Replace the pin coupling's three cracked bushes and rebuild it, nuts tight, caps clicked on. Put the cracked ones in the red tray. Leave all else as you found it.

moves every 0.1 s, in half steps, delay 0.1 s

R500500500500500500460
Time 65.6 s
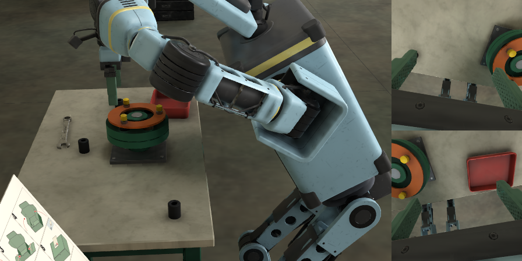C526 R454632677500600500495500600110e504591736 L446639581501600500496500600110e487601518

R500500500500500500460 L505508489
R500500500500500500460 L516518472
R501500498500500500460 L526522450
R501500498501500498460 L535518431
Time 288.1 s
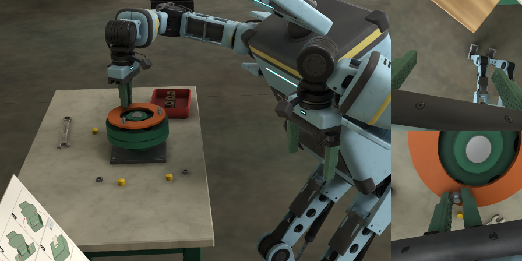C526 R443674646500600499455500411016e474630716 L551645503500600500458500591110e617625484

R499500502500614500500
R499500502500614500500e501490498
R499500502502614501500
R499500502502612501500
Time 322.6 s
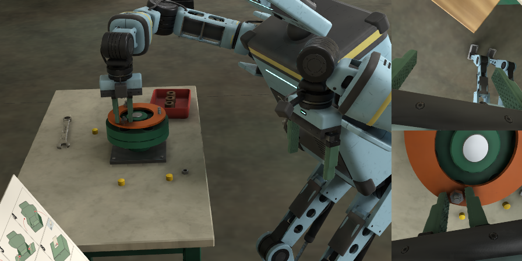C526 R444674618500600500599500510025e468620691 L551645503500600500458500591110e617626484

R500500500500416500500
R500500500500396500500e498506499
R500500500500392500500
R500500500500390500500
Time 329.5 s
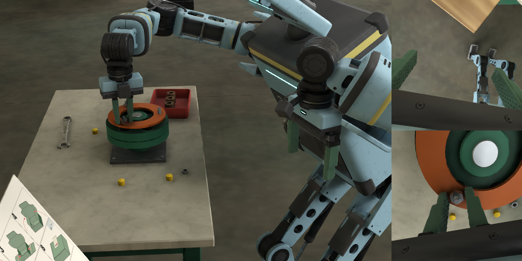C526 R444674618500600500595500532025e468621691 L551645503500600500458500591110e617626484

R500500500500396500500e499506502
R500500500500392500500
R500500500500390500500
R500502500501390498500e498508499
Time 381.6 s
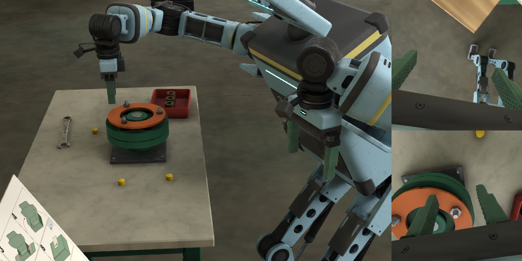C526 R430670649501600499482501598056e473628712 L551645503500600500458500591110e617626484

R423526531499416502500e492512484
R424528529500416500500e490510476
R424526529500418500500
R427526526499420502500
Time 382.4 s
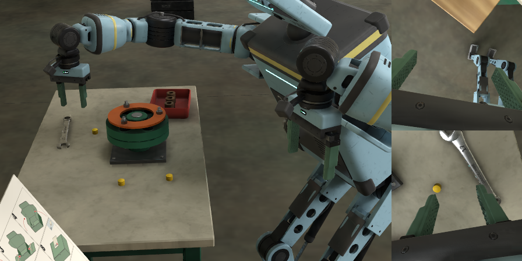C526 R399681662501600499402501520056e468633698 L551645503500600500458500591110e617626484

R455516514499450502500
R474510508502470501500
hold
R497498498
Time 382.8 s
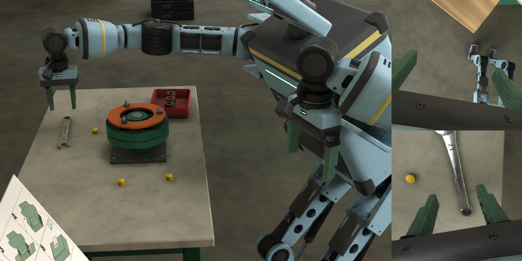C526 R391685666501600500401501489056e465635685 L551645503500600500458500591110e617626484

hold
hold
R498522499500500500480
R497546500
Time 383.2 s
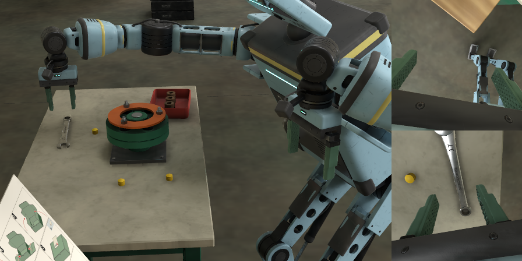C526 R391685665500600500401500489056e465635684 L551645503500600500458500591110e617626484

R497562500500498500500
R497564500
R500558500
R500548500
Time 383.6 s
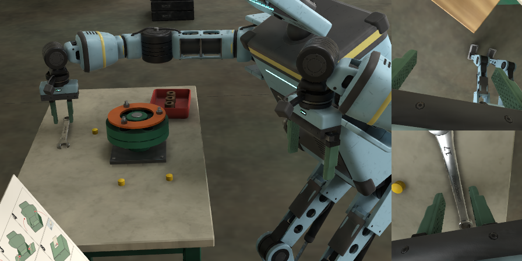C526 R390698665500600500401500488036e465641684 L551645503500600500458500591110e617626484

R500536500
R500526500
R500512500
R500504500
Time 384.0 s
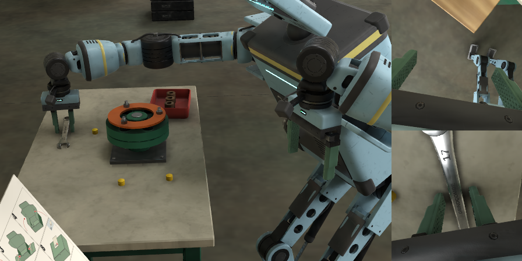C526 R390704665500600500401500488036e465645683 L551645503500600500458500591110e617626484

hold
R500500500500498500464
hold
hold
hold
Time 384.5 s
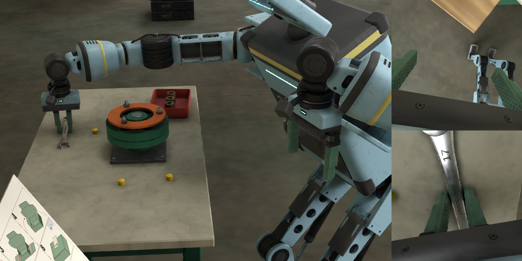C526 R390705665500600500401500487018e465645683 L551645503500600500458500591110e617626484

hold
hold
R500478500500494500500
R502452497500486500500e499470509
R506428485497468500500e497456510
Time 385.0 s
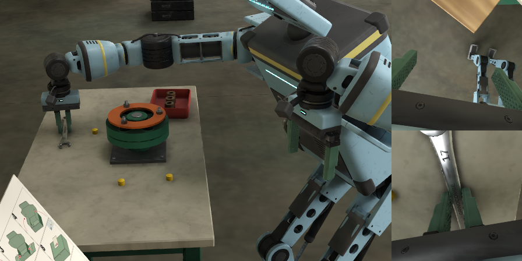C526 R390703665500600500401500485017e465644684 L551645503500600500458500591110e617626484

R512418469498450499500
R522416452500438500500
R529420437500434500500
R533428427500432500500
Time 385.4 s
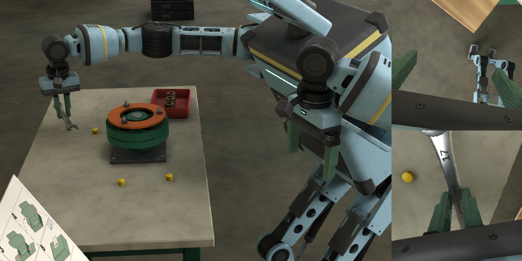C526 R393687659500600500411500454017e465635685 L551645503500600500458500591110e617625484

R534436419500432500500
R537446415500434500500
R538452414500434500500
R537456411498432499500e503474455
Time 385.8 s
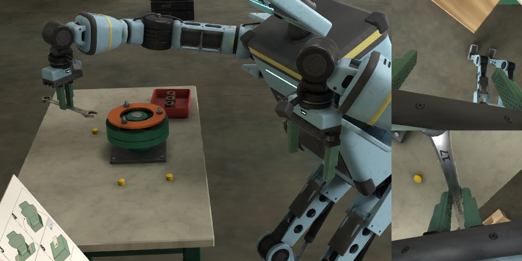C526 R400673642500600500445500416017e466629681 L551645503500600500458500591110e617625484

R540460408498432499500e505472445
R541468406500434500500
R542476404500434500500
R543484403500432500500
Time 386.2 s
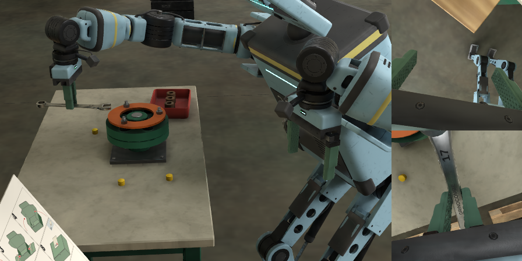C526 R408665623500600500492500400017e467624671 L551645503500600500458500591110e617626484

R540498408500436500500
R530526431500448500500
R518548458498464499500
R507554483498480499500
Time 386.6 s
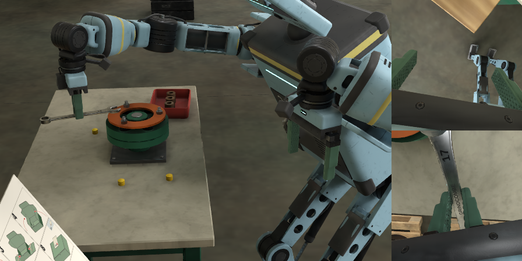C526 R416665604500600500537500407017e469625658 L551645502500600500458500591110e617625484

R502544497e494516508
R504526505
R510506510
R513498509
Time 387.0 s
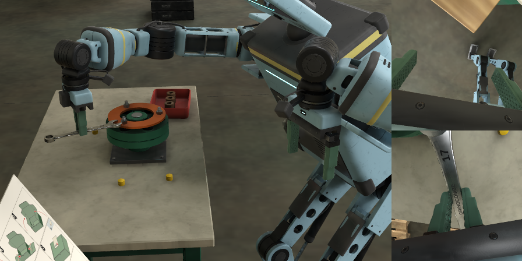C526 R418675602500600499545499411017e468629659 L551645503500600500458500591110e617626484

R509498511500502500500
R503500517500510500500
R499500522501518498500
R497498515501514498500
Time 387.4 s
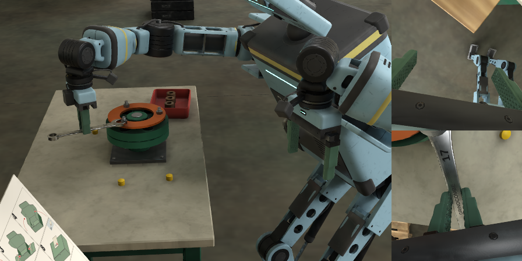C526 R419674604500600499543499410017e467629665 L551645502500600500458500591110e617626484

hold
hold
hold
R507500507
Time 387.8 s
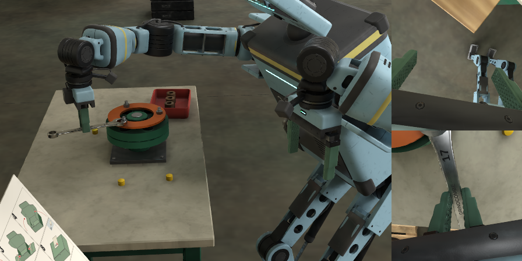C526 R419674606500600500537500407017e467629666 L551645503500600500458500591110e617626484

R513500512500502500500
R510502510
R504502508500502500500
R497500518500514500500
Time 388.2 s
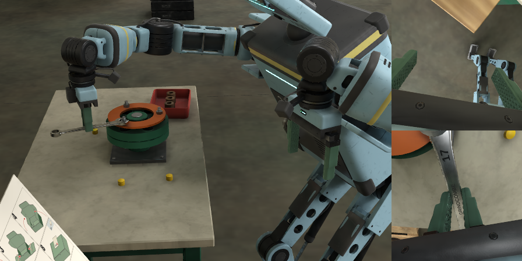C526 R421675608500600500536500407017e466630669 L551645503500600500458500591110e617626484

R492498529500528500500
R491500536500534500500
R493500537501534498500
R496500536501534498500e501496533
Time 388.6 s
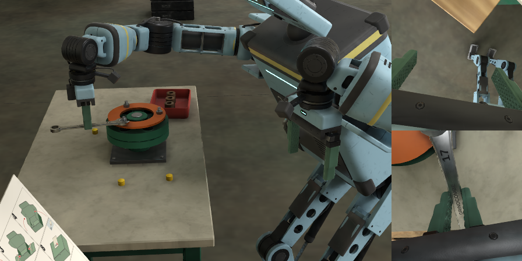C526 R420675612500600499519499402017e466630674 L551645502500600500458500591110e617626484

R497500538501534498500e501494533
R500500537501534498500
R503500540501534498500
R506500539501534498500
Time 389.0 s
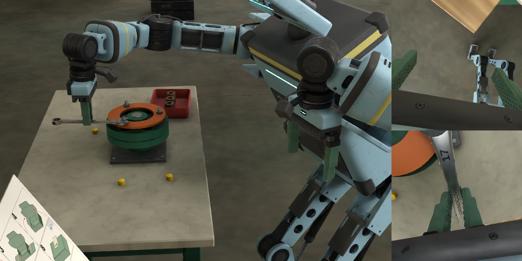C526 R419675619500600499493499400017e466629680 L551645502500600500458500591110e617625484

R509500539501534498500
R512500538501534498500
R513502539501534498500
R516502536501534498500
